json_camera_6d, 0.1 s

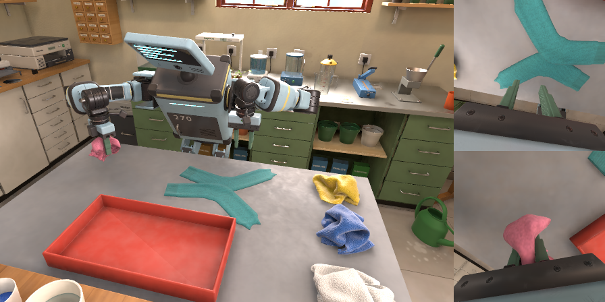R -461 -3 1068, -3 87 49, 73 35 -58, 17. L 61 -24 1033, -1 86 51, -98 -12 18, 41. Base. Camera 1476, 2 -86 -50
{"right": {"position": [-0.461, -0.003, 1.068], "rotation": [0.680, -0.348, 0.646, 0.733, 0.353, -0.581], "gripper": 0.017}, "left": {"position": [0.061, -0.024, 1.033], "rotation": [-0.222, 0.490, -0.843, -0.975, -0.124, 0.184], "gripper": 0.041}, "base": [0.000, 0.000, 0.000]}

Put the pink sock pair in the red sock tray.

{"right": {"position": [-0.461, -0.003, 1.068], "rotation": [0.676, -0.349, 0.648, 0.736, 0.351, -0.578], "gripper": 0.009}, "left": {"position": [0.061, -0.024, 1.033], "rotation": [-0.222, 0.490, -0.843, -0.975, -0.125, 0.184], "gripper": 0.041}, "base": [0.000, 0.009, 0.000]}
